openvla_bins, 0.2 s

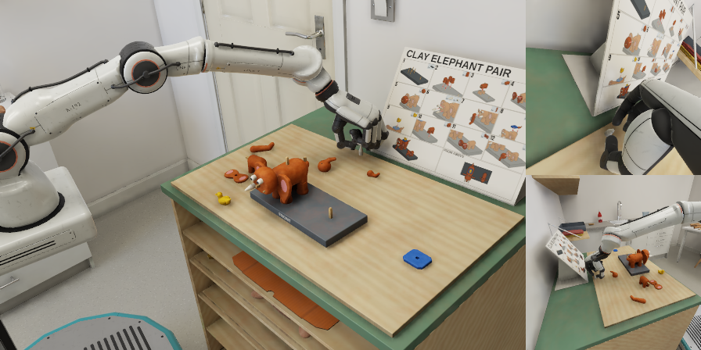R 272 -67 1409, 11 85 51, 96 4 -28, 10, tips 24 44 154, 25 89 157, 9 61 105, -14 57 93, -30 55 85. Base. Camera 730, -11 -85 -52

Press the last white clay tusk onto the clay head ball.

129 133 132 128 128 128 18 128 128 128 128 128 128 128 128 128 128 128 128 128 128 128 128 128 128
